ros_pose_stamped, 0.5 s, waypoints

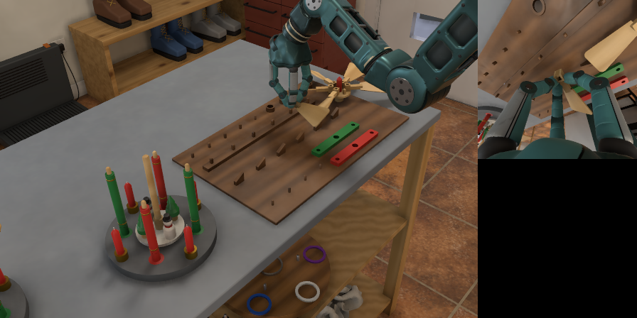R 528 95 93, -9 5 -99, -82 -57 4, 5, tips 0 -5 153, 17 10 151, -5 3 153. Base. Camera -298 685 690, 70 -38 -60, -51 -86 -5
pose: {position: {x: 0.5277, y: 0.0954, z: 0.0930}, orientation: {x: -0.885, y: 0.462, z: 0.052, w: 0.004}}
gripper: {position: 0.0045}
thumb: {thumb_x: 0.0000, thumb_y: -0.0055, thumb_z: 0.1530}
index: {index_x: 0.0174, index_y: 0.0101, index_z: 0.1507}
middle: {middle_x: -0.0053, middle_y: 0.0030, middle_z: 0.1528}
base: {forward: 0.0000, left: 0.0000, turn_left: 0.000}

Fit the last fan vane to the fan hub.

pose: {position: {x: 0.5471, y: -0.0496, z: 0.0963}, orientation: {x: -0.845, y: 0.527, z: 0.088, w: -0.005}}
gripper: {position: 0.0285}
thumb: {thumb_x: 0.0000, thumb_y: 0.0230, thumb_z: 0.1334}
index: {index_x: -0.0110, index_y: -0.0066, index_z: 0.1311}
middle: {middle_x: 0.0279, middle_y: -0.0155, middle_z: 0.1225}
